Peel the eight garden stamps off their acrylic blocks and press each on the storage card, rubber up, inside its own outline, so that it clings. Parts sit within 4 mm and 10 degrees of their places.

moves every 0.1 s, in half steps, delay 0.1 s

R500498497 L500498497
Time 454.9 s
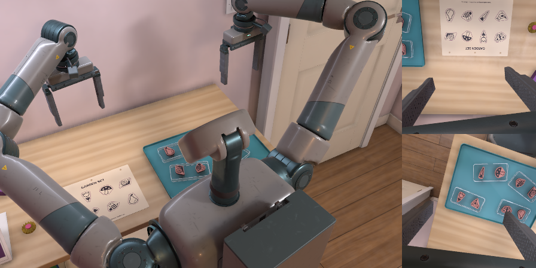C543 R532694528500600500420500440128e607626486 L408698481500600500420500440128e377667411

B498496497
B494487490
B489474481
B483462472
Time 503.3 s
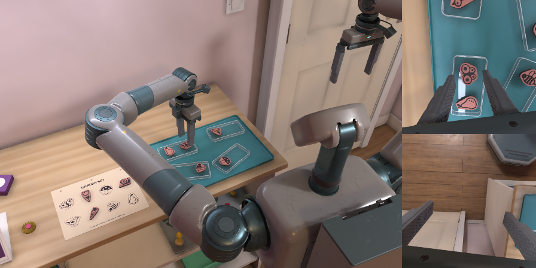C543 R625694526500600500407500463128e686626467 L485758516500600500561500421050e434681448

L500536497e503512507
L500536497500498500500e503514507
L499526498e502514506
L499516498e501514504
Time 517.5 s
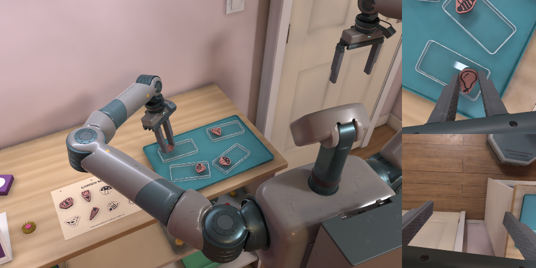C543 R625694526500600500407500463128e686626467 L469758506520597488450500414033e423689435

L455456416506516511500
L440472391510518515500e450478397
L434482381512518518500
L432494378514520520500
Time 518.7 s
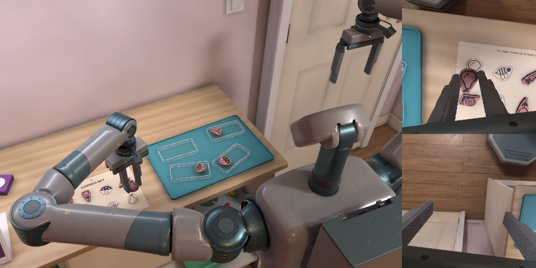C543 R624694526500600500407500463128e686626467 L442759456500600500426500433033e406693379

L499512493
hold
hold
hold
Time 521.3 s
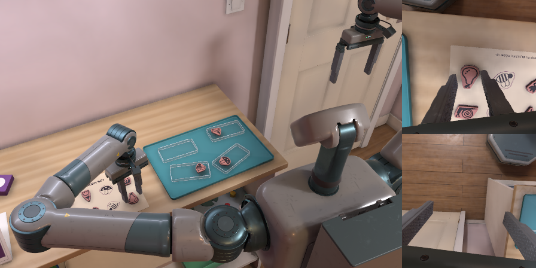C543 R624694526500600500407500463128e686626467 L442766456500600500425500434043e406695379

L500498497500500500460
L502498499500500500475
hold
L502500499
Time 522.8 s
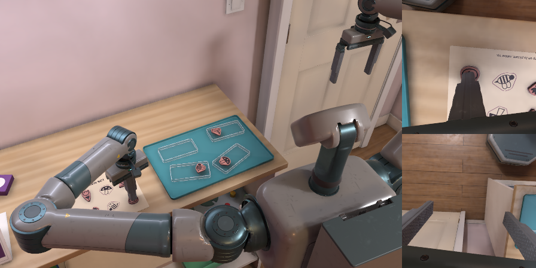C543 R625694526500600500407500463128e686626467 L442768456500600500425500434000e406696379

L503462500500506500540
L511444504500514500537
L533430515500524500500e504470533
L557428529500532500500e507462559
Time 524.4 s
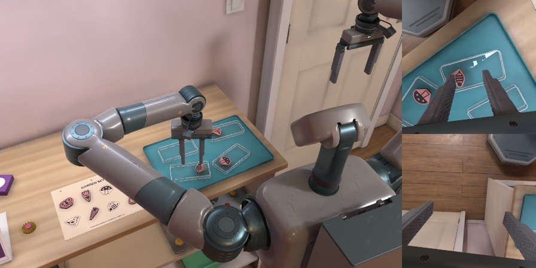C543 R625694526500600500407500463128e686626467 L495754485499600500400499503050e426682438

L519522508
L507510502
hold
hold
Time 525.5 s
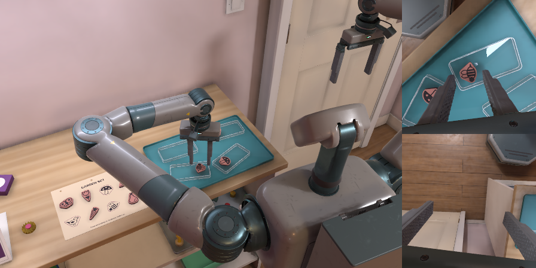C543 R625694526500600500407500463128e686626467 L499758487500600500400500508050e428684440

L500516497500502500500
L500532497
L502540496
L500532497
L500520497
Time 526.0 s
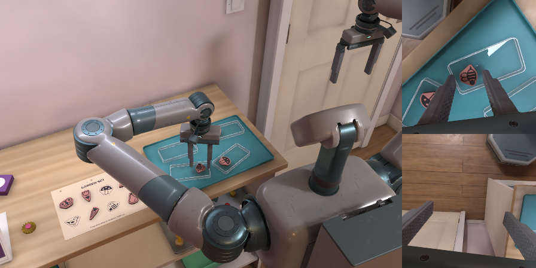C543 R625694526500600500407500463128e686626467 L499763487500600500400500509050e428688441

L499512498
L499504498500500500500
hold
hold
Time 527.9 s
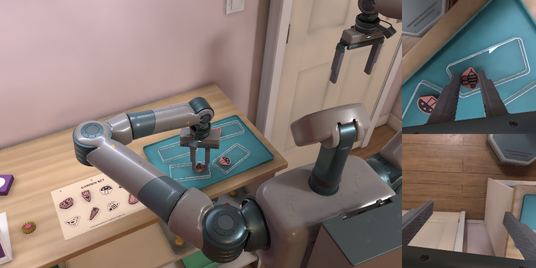C543 R625694526500600500407500463128e686626467 L499764487501600507400500509034e425689438

L499478496529500497500
L500470497522498498500
L496464495512488498500
L488460494504474499500
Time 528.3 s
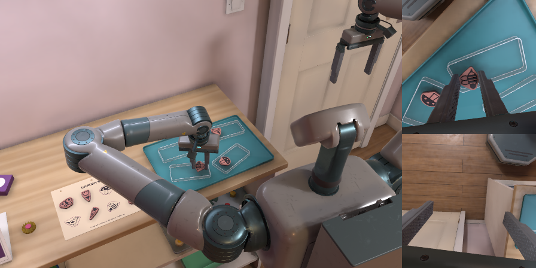C543 R625694526500600500407500463128e686626467 L499761486502597523400500509034e422687433

L469458484500456500500
L451458475497442500500
L433468464494432499500
L423476459493428498500e477482449
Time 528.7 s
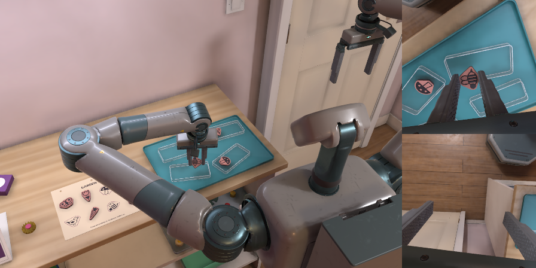C543 R625694526500600500407500463128e686626467 L493754484496597523402500481034e420683428

L419484457490428498500e472488443
L419488455491428495500e475494440
L419492455489428493500e474500436
L422496455489426493500
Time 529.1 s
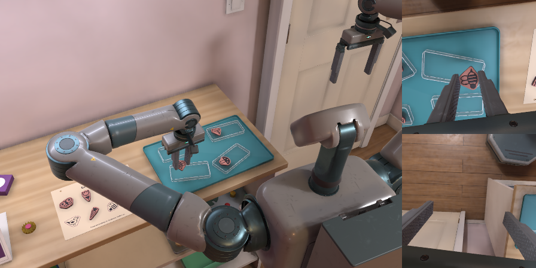C543 R625694526500600500407500463128e686626467 L479751476490599514419501441034e415682417

L424496456491428492500
L424498456492428491500
L424498456494428489500
L425500458494428489500
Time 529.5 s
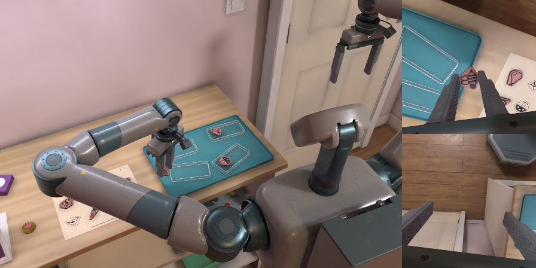C543 R625694526500600500407500463128e686626467 L465751469492600505452501412034e410684404

L425500458497428490500
L425502458498428491500e484518420
L425504458499426493500e487512418
L424504461499426493500
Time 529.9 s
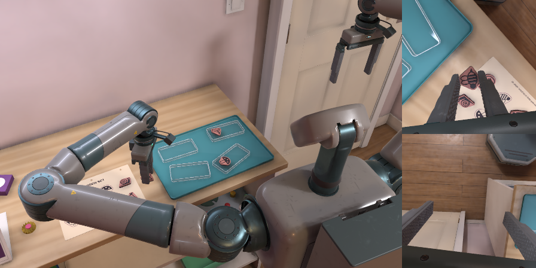C543 R624694526500600500407500463128e686626467 L452751462497600500495500400034e407687389

L424506461499426496500
L424510461500428497500
L424516461500428500500
L426522462501428502500
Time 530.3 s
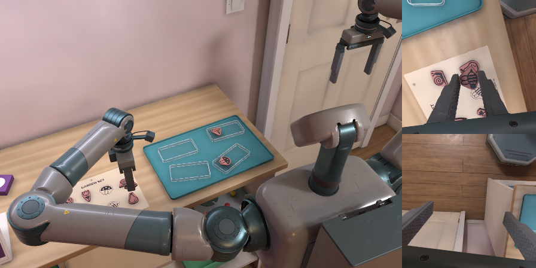C543 R624694526500600500407500463128e686626467 L439753455501600500539499408034e406691375

L435530468500432503500
L450536473500440503500
L468536482498454501500
L481530489500466500500
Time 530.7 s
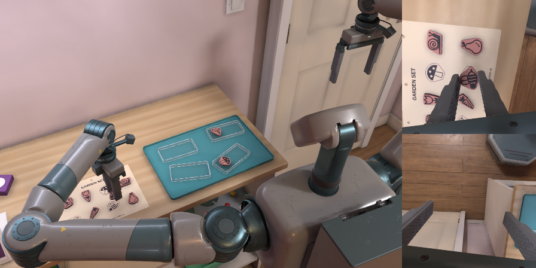C543 R624694526500600500407500463128e686626467 L428758450500600500572500430034e406695367

L491518495500480500500
hold
L500500497501498502500
hold
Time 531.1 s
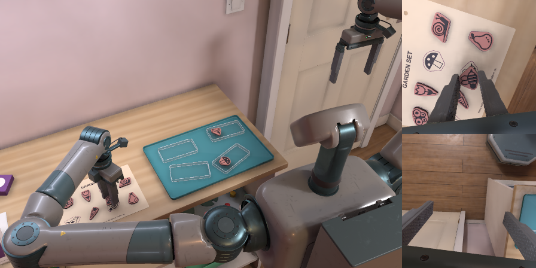C543 R624694526500600500407500463128e686626467 L426762449500600500580499440034e406696366

hold
L503514500
L503528500
L504534499500502500500
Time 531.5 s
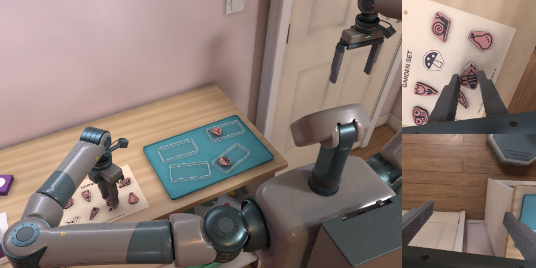C543 R624694526500600500407500463128e686626467 L426763449500600500580500439034e406696366

L503530497
L502520499
L502514499
hold
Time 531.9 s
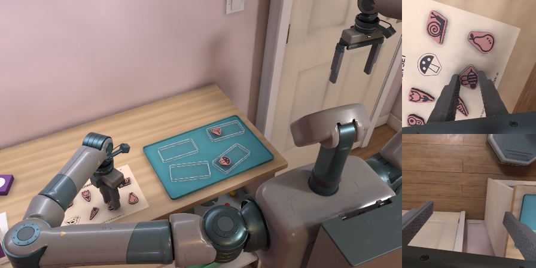C543 R624694526500600500407500463128e686626467 L426768449500600500579500439034e406698367

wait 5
L503496500
hold
hold
hold
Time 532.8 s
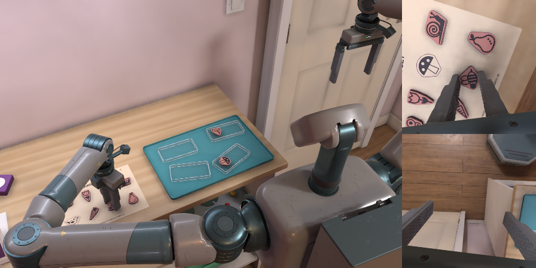C543 R624694526500600500407500463128e686626467 L426769449500600500579500439034e406698367

L502498499500500500510
hold
hold
hold
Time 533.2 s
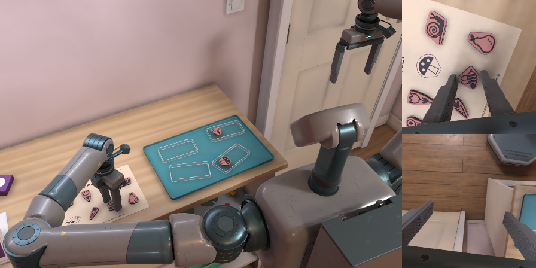C543 R624694526500600500407500463128e686626467 L426769449500600500579500439044e406698367

hold
L502490499
L502482499
L503480497
L505486496
L505492496
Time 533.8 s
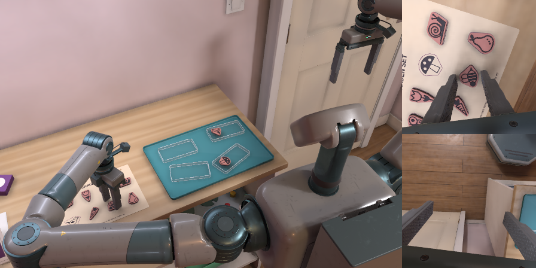C543 R624694526500600500407500463128e686626467 L426766449500600500579500439044e406697367

hold
hold
L502498499500500500460
L502498499500500500460
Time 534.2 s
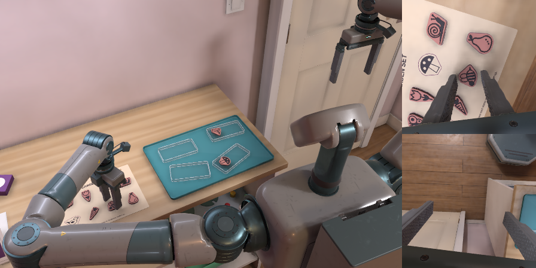C543 R624694526500600500407500463128e686626467 L427766449500600500579500439032e406697367

L502498499500500500468
hold
hold
L502504499
L502510499
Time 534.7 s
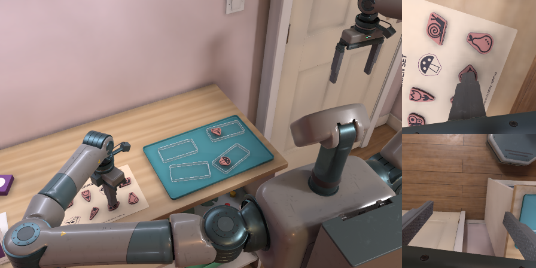C543 R624694526500600500407500463128e686626467 L427766449500600500579500439000e406697367

L502512499
L502508499
L500504497
L500504497
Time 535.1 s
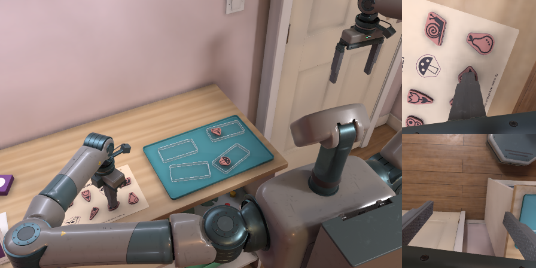C543 R624694526500600500407500463128e686626467 L427768449500600500579500439000e406698367

Le501494504
hold
hold
hold
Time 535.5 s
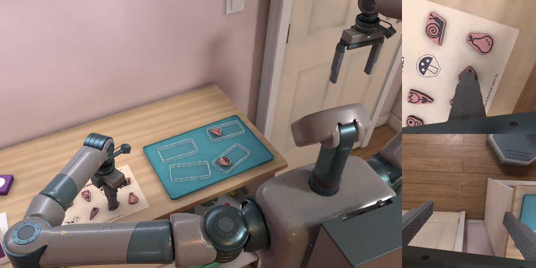C543 R625694526500600500407500463128e686626467 L427768449500600500579500439000e406697367

hold
L500494497
L502480499500500500540
L506460501500498500540
L515442506500496500540
L542434517500494500527
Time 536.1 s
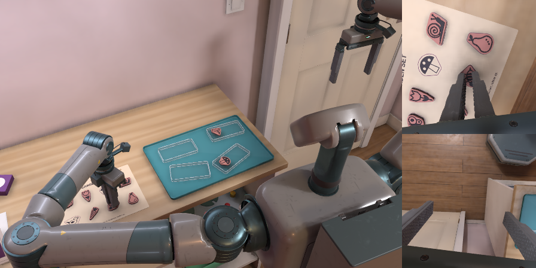C543 R624694526500600500407500463128e686626467 L427764449500600500579500439039e406696367

L569434531500494500500
L598446544500492500500e500462582
L612460553500492500500e504458600
L621474557500490500500
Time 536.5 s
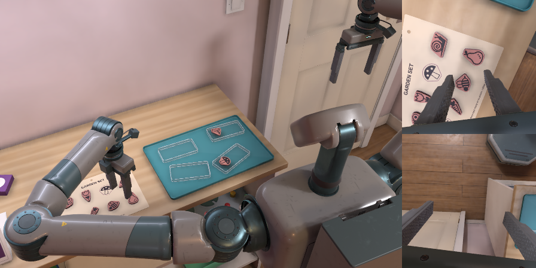C543 R624694526500600500407500463128e686626467 L439754455500600500582500443055e406690379

L623482557500490500500
L623488557500490500500
L623492557502492499500e531468627
L623494557502492499500e538466626
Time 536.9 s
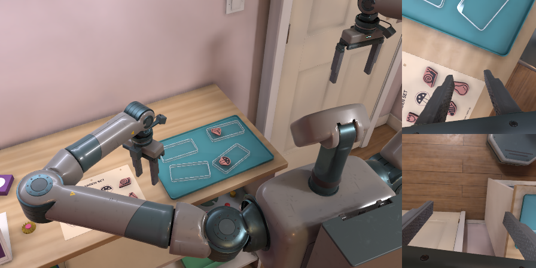C543 R624694526500600500407500463128e686626467 L460751466499600500585501448055e410684401

L624496554500492497500
L625498556500492497500
L623500557499490498500
L622502558502490499500e571482625
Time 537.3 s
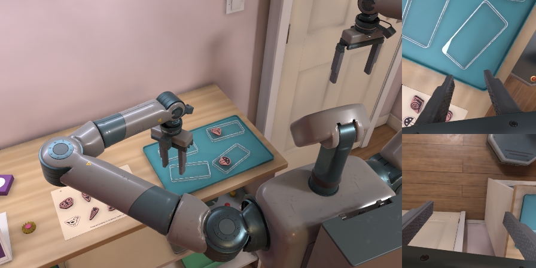C543 R625694526500600500407500463128e686626467 L482751476500600500588500452055e419679424

L623502557502490499500e577482620
L622506556502492499500e582488614
L621510554502492499500e588492609
L610516550502492499500
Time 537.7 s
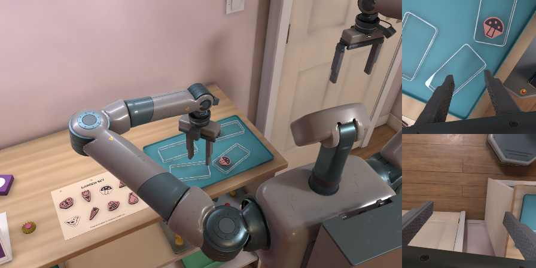C543 R625694526500600500407500463128e686626467 L504751486500600499590500457055e433676445

L595520544502492499500
L569524531
L545526520502496499500
L523520510
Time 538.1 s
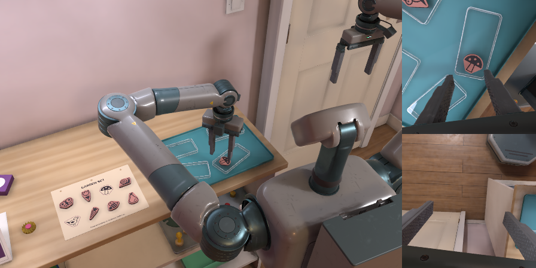C543 R625694526500600500407500463128e686626467 L519755494500600499592500461055e445677457

hold
hold
hold
hold
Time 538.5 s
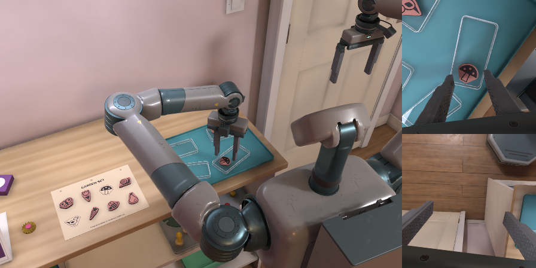C543 R625694526500600500407500463128e686626467 L521757495500600500592500462055e446678458

hold
L497498497
hold
hold
L497498497
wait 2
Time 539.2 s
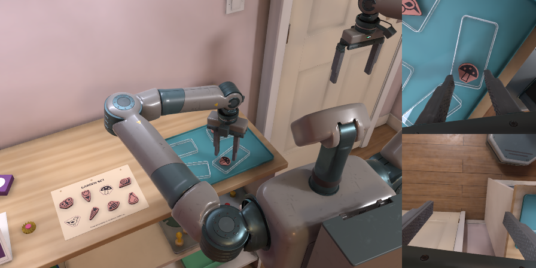C543 R625694526500600500407500463128e686626467 L521757495500600500592500462055e445678458

L500516497500504500500
L502532499500506500500
L500540497
L499534498
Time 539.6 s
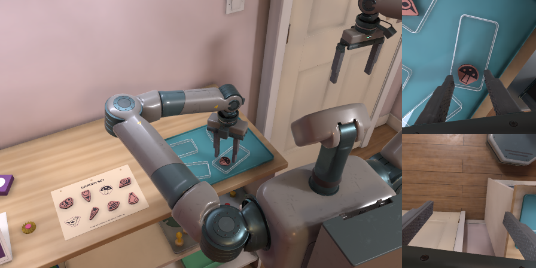C543 R625694526500600500407500463128e686626467 L521762495500600499591500459055e446681459

L499522498
L500512497
hold
hold
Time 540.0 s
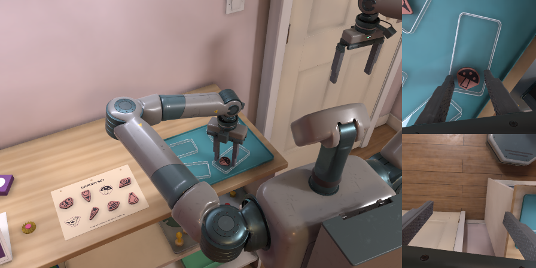C543 R625694526500600500407500463128e686626467 L521765495500600500591500459055e446683459

hold
L499498498501502502478
hold
hold
hold
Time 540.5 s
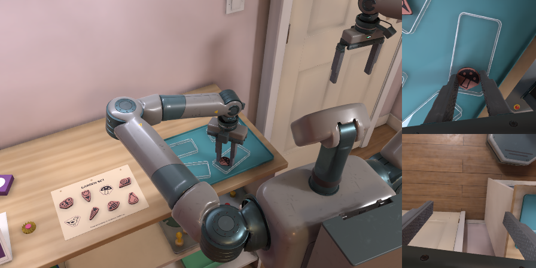C543 R625694526500600500407500463128e686626467 L521765495499600500591501459039e446683459

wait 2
L500496497509500495490
L500494497518500491500
L497490497527500486500
L496488495530500486500
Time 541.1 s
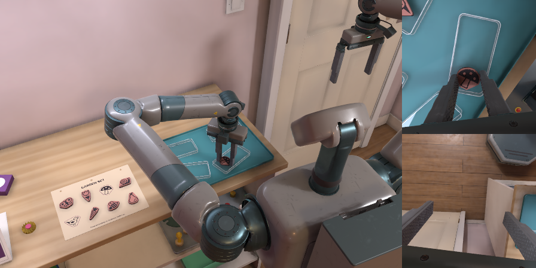C543 R625694526500600500407500463128e686626467 L521765495502600506591501459039e442684456

L498480494526500487500
L499470496518498491500e473488470
L489458496511492494500
L474450493504484499500
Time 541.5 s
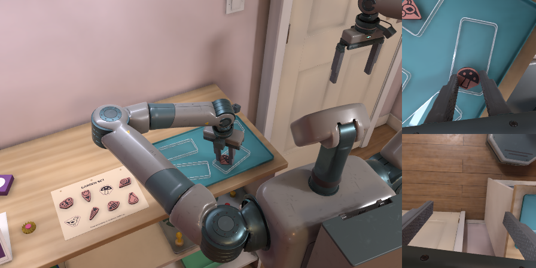C543 R625694526500600500407500463128e686626467 L521761494509597521591500459039e436682450

L441452484500474500500
L407458475496466501500
L383470466491460502500e439482415
L370478461490458503500
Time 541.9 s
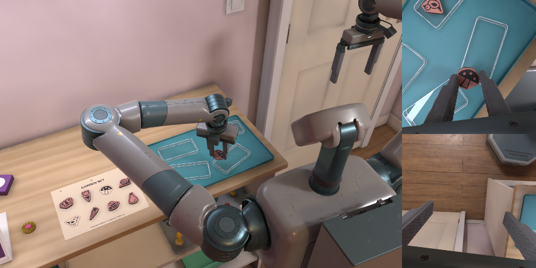C543 R625694526500600500407500463128e686626467 L510753492506597522597500474039e428678439

L368486460487456503500
L368490460486456501500
L368496460483456501500
L366498459483456501500e457512412
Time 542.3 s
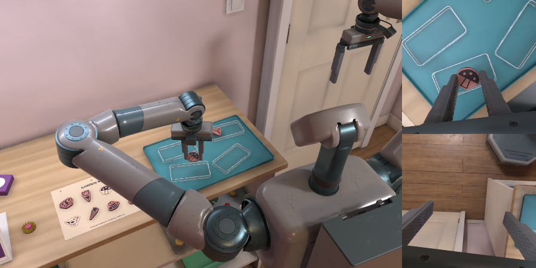C543 R625694526500600500407500463128e686626467 L487751485501599515600499501039e418679422

L366498459484456500500e464512414
L369498459486456499500e468508413
L370500461487456497500
L370504461489456499500
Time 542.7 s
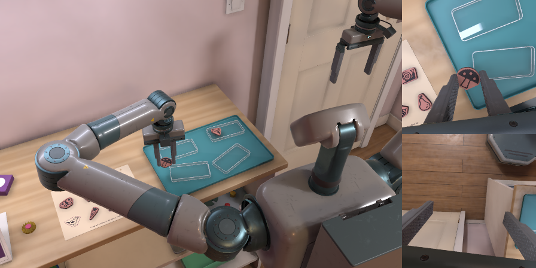C543 R625694526500600500407500463128e686626467 L464751478499600506596499527039e412681406

L370506461492456499500
L370508461494456499500
L370512464497456500500
L374518465498458501500e488520435
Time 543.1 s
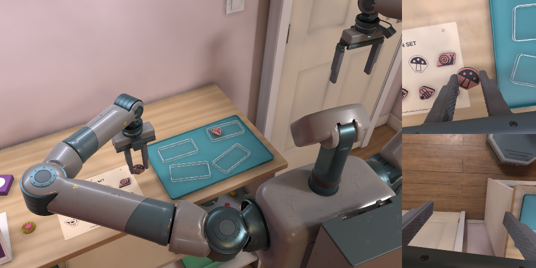C543 R624694526500600500407500463128e686626467 L441752472500600501585499552039e408686391

L388528470498460501500
L405536474500466503500
L434540482500472503500
L459538487500480503500
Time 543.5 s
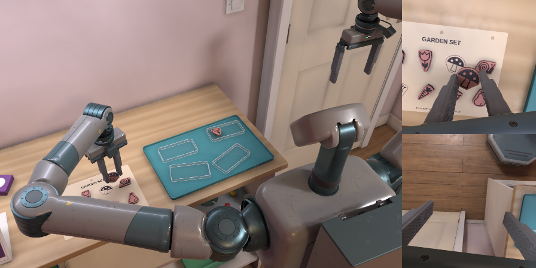C543 R624694526500600500407500463128e686626467 L420758467500600500570500572039e406690383

L481524495501488502500
hold
hold
hold
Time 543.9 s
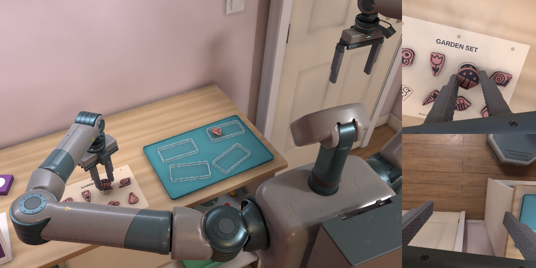C543 R624694526500600500407500463128e686626467 L418762466500600500566500575039e406691382

hold
hold
hold
L504498499
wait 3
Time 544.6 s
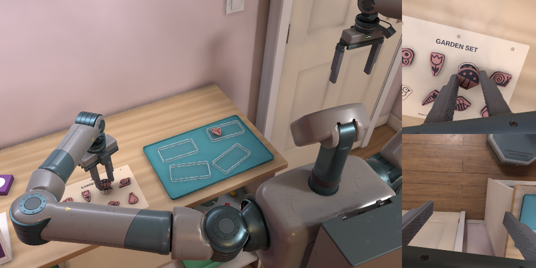C543 R624694526500600500407500463128e686626467 L418762466500600500566500575039e406691382

L500512500
L497528500
L497534500
L499530498
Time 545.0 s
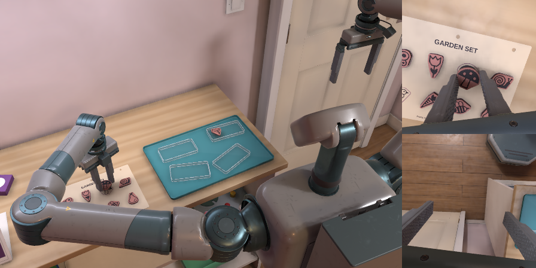C543 R624694526500600500407500463128e686626467 L418766466500600500566500575039e406692382

L502520499
L502514499
hold
hold
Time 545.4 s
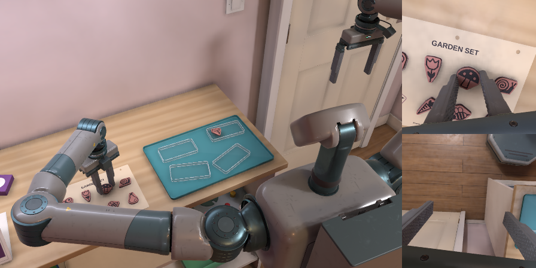C543 R624694526500600500407500463128e686626467 L418769466500600500566500575039e406693382

hold
hold
L502498499500500500510
hold
hold
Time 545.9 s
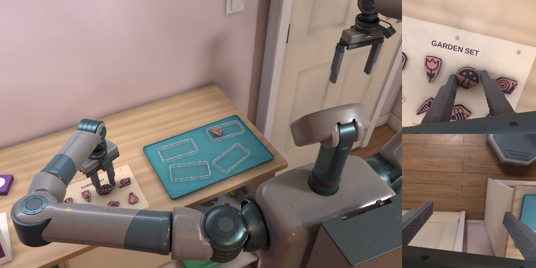C543 R624694526500600500407500463128e686626467 L418769466500600500566500575049e406693382

hold
L502492499
L500486497
L502480499
L500482500
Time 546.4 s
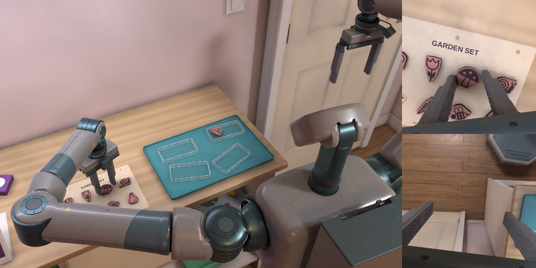C543 R624694526500600500407500463128e686626467 L418767466500600500566500575049e406693382

hold
hold
hold
L502496499500500500460
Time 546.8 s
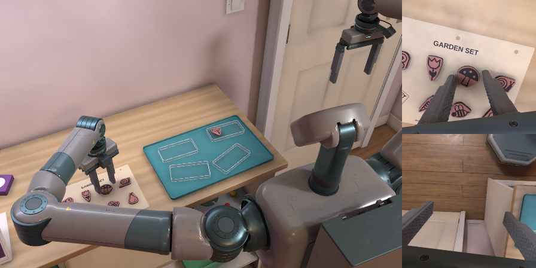C543 R624694526500600500407500463128e686626467 L417766467500600500566500575049e406693382

L502496499500500500460
L502496499500500500463
hold
L502500499
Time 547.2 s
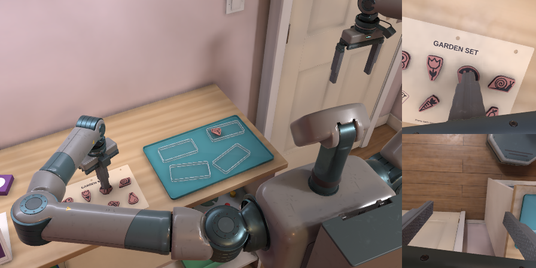C543 R624694526500600500407500463128e686626467 L418766467500600500566500575000e406693382

L502504499
L502510499
L502510499
L502508499
L502506499
